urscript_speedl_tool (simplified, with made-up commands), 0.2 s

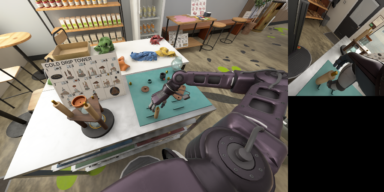R 74 456 275, 0 100 0, -92 0 -39, 40, tips 13 13 104, 20 66 105, 5 66 105, -8 33 56, -18 33 50. Base. Head -28 52. Camera 1395, 0 78 62, 100 0 0

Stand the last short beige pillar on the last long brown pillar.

speedl(in_tool([0.003, -0.002, 0.075, 0.00, 0.00, 0.00]), a=5)
rq_move(185)
set_thumb([-0.001, 0.063, 0.000])
set_index([0.000, -0.063, 0.000])
set_middle([0.000, -0.061, 0.000])
set_ring([0.000, 0.000, 0.000])
set_little([0.000, 0.000, 0.000])
set_base([0.000, 0.000, 0.00])
set_head([0.00, 0.00])
